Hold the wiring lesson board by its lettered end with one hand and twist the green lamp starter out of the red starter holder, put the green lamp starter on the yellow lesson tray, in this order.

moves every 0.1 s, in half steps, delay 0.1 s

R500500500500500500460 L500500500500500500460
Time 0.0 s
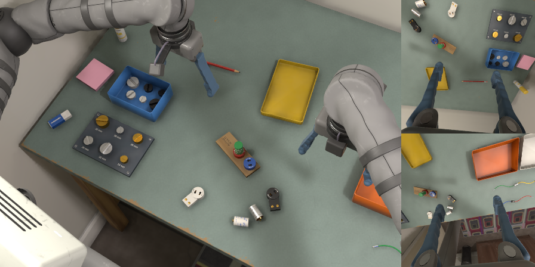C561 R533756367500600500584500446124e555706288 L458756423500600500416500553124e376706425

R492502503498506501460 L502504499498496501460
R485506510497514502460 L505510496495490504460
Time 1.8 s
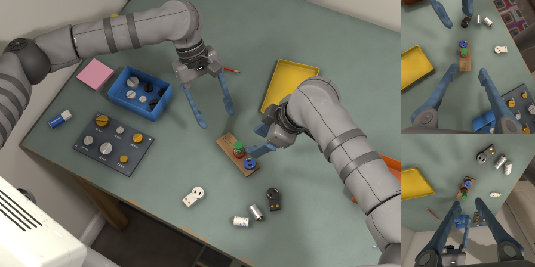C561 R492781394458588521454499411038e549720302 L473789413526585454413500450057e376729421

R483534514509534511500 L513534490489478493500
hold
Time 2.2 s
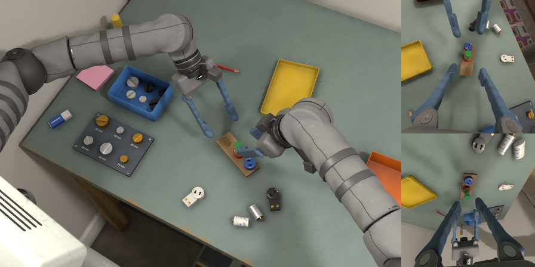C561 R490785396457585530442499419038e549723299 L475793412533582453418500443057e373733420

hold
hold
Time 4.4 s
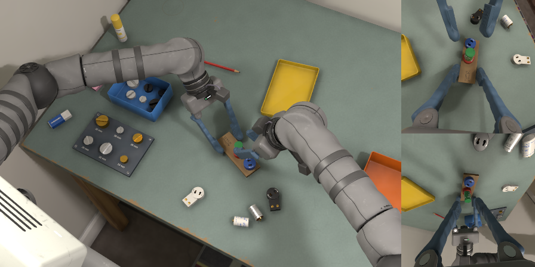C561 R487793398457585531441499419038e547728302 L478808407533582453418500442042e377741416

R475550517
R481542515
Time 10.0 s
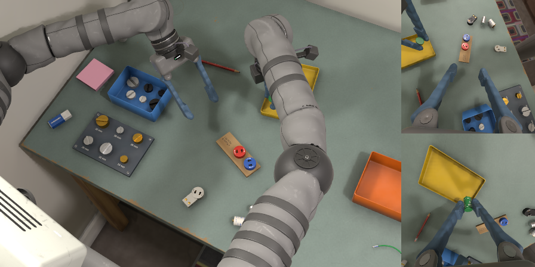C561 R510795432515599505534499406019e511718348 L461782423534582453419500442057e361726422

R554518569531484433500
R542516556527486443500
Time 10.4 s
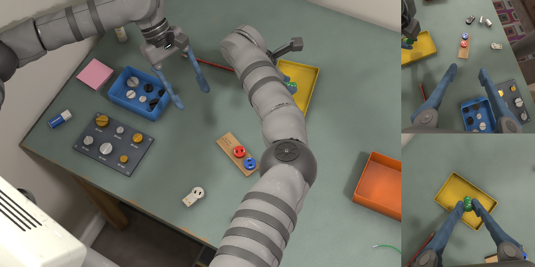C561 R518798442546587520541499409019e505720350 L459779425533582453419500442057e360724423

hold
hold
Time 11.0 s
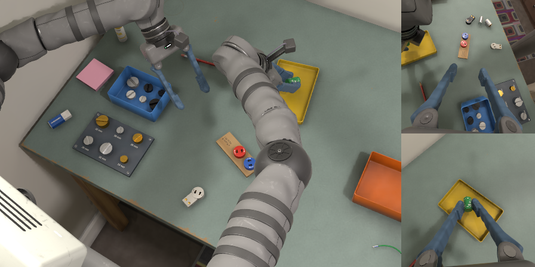C561 R520799444552582525543500410019e505721350 L459779425533582453418500442057e360724423

R498530501
R498538501
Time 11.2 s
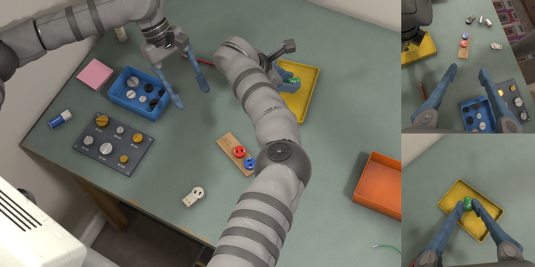C561 R519801444552582524543499410019e504722350 L459779425533582453418500442057e360724423

R500536500
R500530500
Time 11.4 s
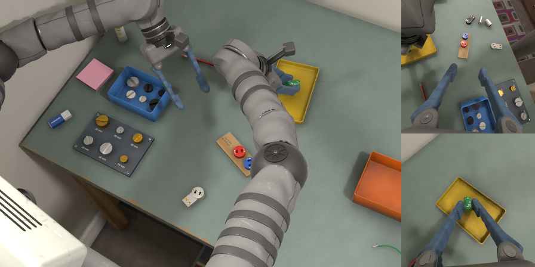C561 R519804444552582524543499410019e502724350 L459779425533582453418500442057e360724423

R502522499
hold
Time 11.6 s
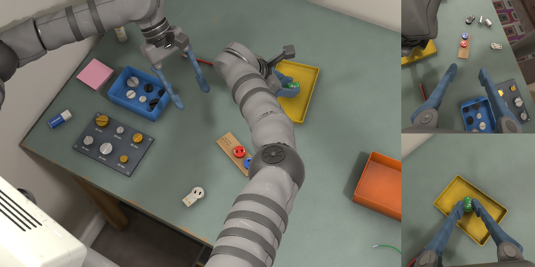C561 R519806444552582524543499410019e502725350 L459779425533582453418500442057e360724423

R500506500
hold
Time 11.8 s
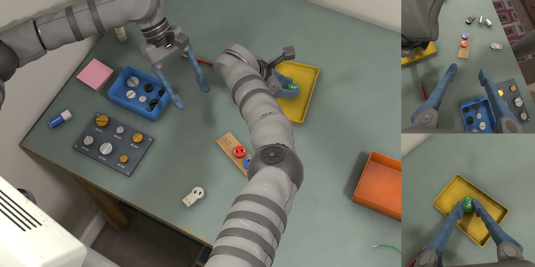C561 R519806444552582525543500410019e501725350 L459779425533582453418500442057e360724423

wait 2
R500500500500500500521
hold
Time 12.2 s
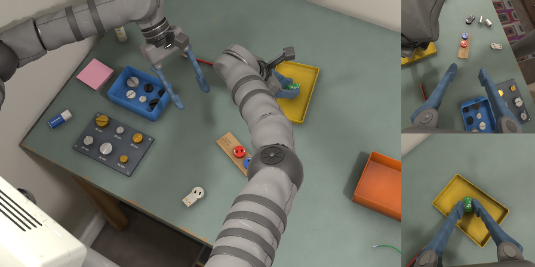C561 R519806444552582525543500410019e501725350 L459779425533582453418500442057e360724423

hold
hold
hold
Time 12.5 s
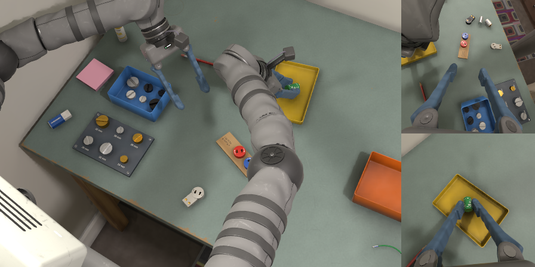C561 R519806444552582525543500410030e501725350 L459779425533582453418500442057e360724423

hold
R500498500
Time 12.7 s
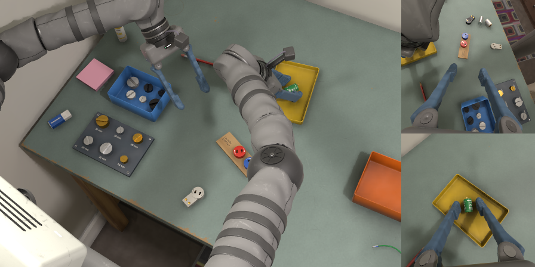C561 R519806444552582525543500410040e501725350 L459779425533582453418500442057e360724423

R499482498
R499462496e523468497
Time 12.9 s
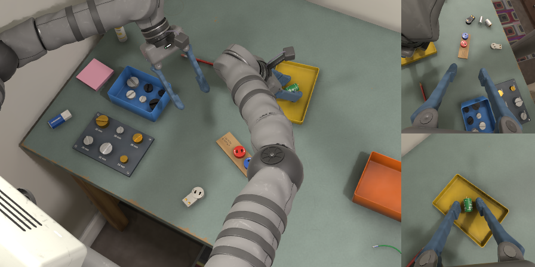C561 R519806444552582525543500410040e502725350 L459779425533582453418500442057e360724423

R498424484
R498394468
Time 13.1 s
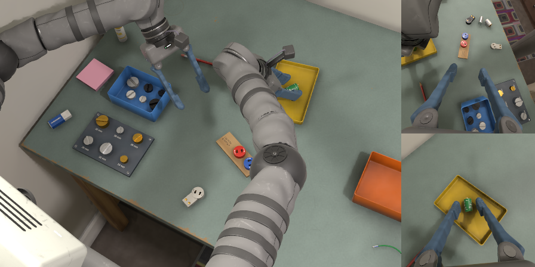C561 R519803443552582525544500410040e503724350 L459779425533582453418500442057e360724423

R495376448
R494374434e589410461
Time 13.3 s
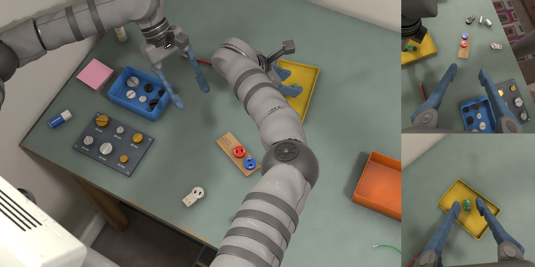C561 R519795441552582525544500410040e507719349 L459779425533582453418500442057e360724423

R494396434
R494422444
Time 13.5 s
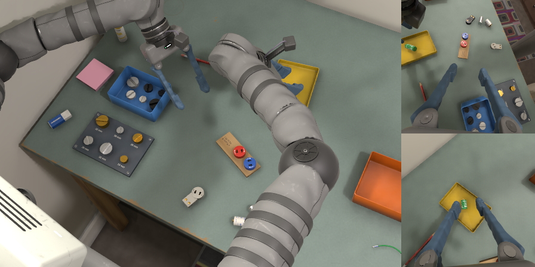C561 R518785436552582526544500410040e515713346 L459779425533582453418500442057e360724423

R496456462
hold
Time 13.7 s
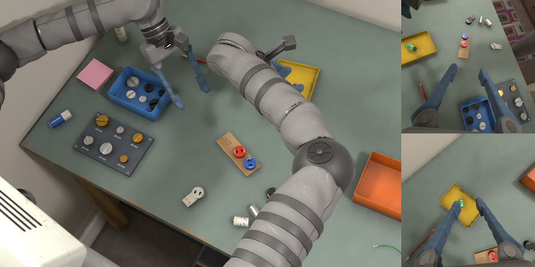C561 R518779431552582526544500410040e521706342 L459779425533582453419500442057e360724423

R498492491
hold
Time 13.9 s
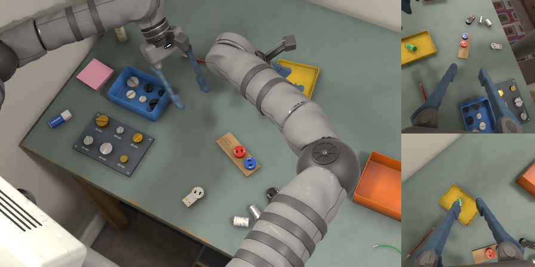C561 R518778430552582525544500410040e521705342 L459779425533582453419500442057e360724423

hold
hold
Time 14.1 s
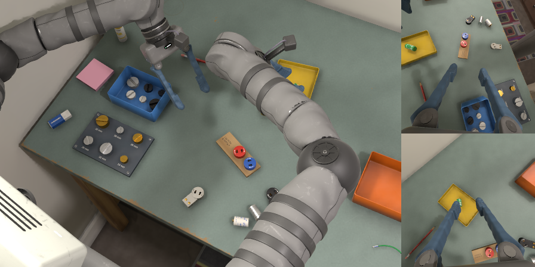C561 R518778430552582525544500410040e521705342 L459779425533582453418500442057e360724423

hold
hold
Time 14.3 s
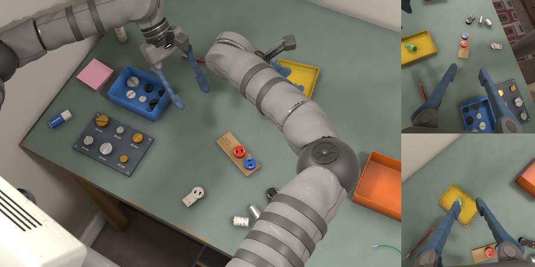C561 R518778430552582525543500410040e521705342 L459779425533582453418500442057e360724423

hold
hold
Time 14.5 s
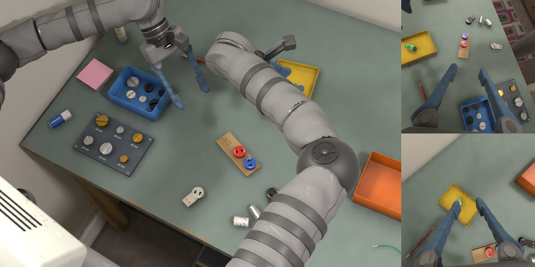C561 R518778430552582525543500410040e521705342 L459779425533582453418500442057e360724423

hold
hold
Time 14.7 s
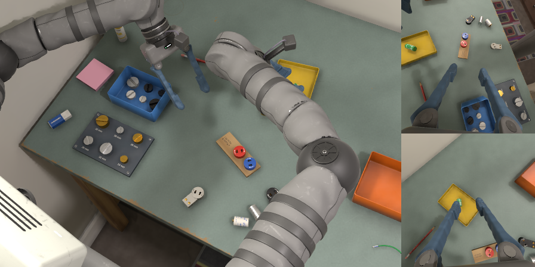C561 R518778430552582525543500410040e521705342 L459779425533582453418500442057e360724423

done
